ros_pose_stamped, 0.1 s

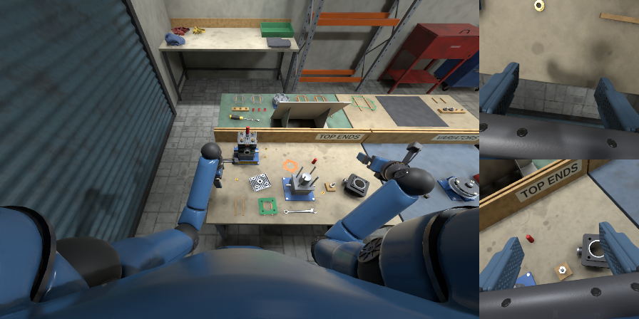R 456 -536 323, 72 -31 -62, -39 -92 0, 94. L 483 99 131, 4 -5 -100, -100 6 -4, 94. Base. Head 0 56. Camera 103 0 851, 56 0 -83, 0 -100 0
right_pose: {position: {x: 0.4561, y: -0.5359, z: 0.3226}, orientation: {x: 0.882, y: -0.177, z: 0.427, w: 0.088}}
right_gripper: {position: 0.0940}
left_pose: {position: {x: 0.4832, y: 0.0991, z: 0.1305}, orientation: {x: 0.685, y: -0.728, z: 0.033, w: 0.002}}
left_gripper: {position: 0.0940}
base: {forward: 0.0000, left: 0.0000, turn_left: 0.000}
head: {pan: 0.000, tilt: 0.977}

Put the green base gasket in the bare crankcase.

right_pose: {position: {x: 0.4546, y: -0.5363, z: 0.3228}, orientation: {x: 0.882, y: -0.177, z: 0.428, w: 0.088}}
left_pose: {position: {x: 0.4817, y: 0.0983, z: 0.1312}, orientation: {x: 0.685, y: -0.728, z: 0.033, w: 0.001}}
base: {forward: -0.0003, left: -0.0001, turn_left: 0.000}
head: {pan: -0.001, tilt: 0.976}
